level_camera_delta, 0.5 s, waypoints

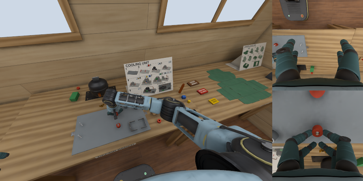R -149 573 350, -8 97 22, -95 0 -32, 22, tips 19 -19 131, 19 19 131, -19 10 128, -19 -10 129. L -455 328 13, 1 100 -1, -96 0 -28, 112, tips 19 66 131, 19 -66 131, -19 -66 131, -19 66 131. Base. Camera 618, 0 72 70, 100 0 0

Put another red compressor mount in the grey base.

R500514500500500500485t500506499i500492497m500500500r500500500 L501500500501500501500m500500500r500500500
